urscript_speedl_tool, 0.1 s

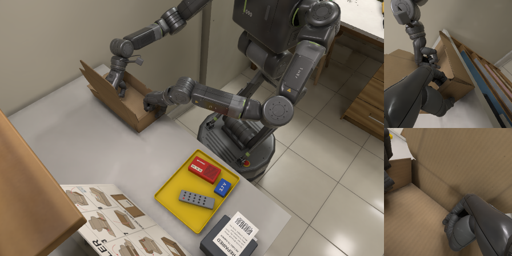R -295 819 718, 9 98 -19, -52 -12 -85, 0, tips 21 44 80, 17 49 125, 6 44 75, -10 40 66, -22 39 60. L -142 799 644, -26 95 -17, 75 9 -65, 14, tips 15 -34 123, 23 -63 124, 5 -63 124, -10 -43 57, -22 -42 52. Base. Camera 1664, 1 81 58, 100 -1 0

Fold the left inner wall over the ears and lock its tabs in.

speedl(in_tool([0.000, 0.000, 0.000, 0.00, 0.00, 0.00]), a=5) # right
rq_move(255) # right
set_thumb([0.000, 0.000, 0.000]) # right
set_index([0.000, 0.000, 0.000]) # right
set_middle([0.000, 0.000, 0.000]) # right
set_ring([0.000, 0.000, 0.000]) # right
set_little([0.000, 0.000, 0.000]) # right
speedl(in_tool([-0.006, 0.015, -0.009, 0.67, -0.04, -0.29]), a=5) # left
rq_move(255) # left
set_thumb([0.000, 0.000, 0.000]) # left
set_index([0.000, 0.000, 0.000]) # left
set_middle([0.000, 0.000, 0.000]) # left
set_ring([0.000, 0.000, 0.000]) # left
set_little([0.000, 0.000, 0.000]) # left
set_base([0.000, 0.000, 0.00])
